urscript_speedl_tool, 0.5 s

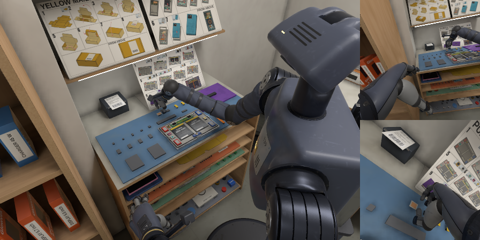R -132 785 979, 0 100 0, -57 0 82, 12, tips 17 28 106, 18 66 108, 6 44 75, -10 40 66, -22 39 59. L -93 672 354, 16 83 53, 71 27 -64, 96, tips 15 12 123, 21 -106 124, 4 -106 125, -13 -107 122, -28 -104 102. Camera 817, -2 66 75, 100 4 0

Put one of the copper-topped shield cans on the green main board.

speedl(in_tool([0.014, 0.001, 0.042, 0.00, 0.00, 0.00]), a=5) # right
rq_move(221) # right
set_thumb([0.000, 0.000, 0.000]) # right
set_index([0.000, 0.000, 0.000]) # right
set_middle([0.000, 0.000, 0.000]) # right
set_ring([0.000, 0.000, 0.000]) # right
set_little([0.000, 0.000, 0.000]) # right
speedl(in_tool([0.000, 0.000, 0.000, 0.00, 0.00, 0.00]), a=5) # left
rq_move(0) # left
set_thumb([0.000, 0.000, 0.000]) # left
set_index([0.000, 0.000, 0.000]) # left
set_middle([0.000, 0.000, 0.000]) # left
set_ring([0.000, 0.000, 0.000]) # left
set_little([0.000, 0.000, 0.000]) # left
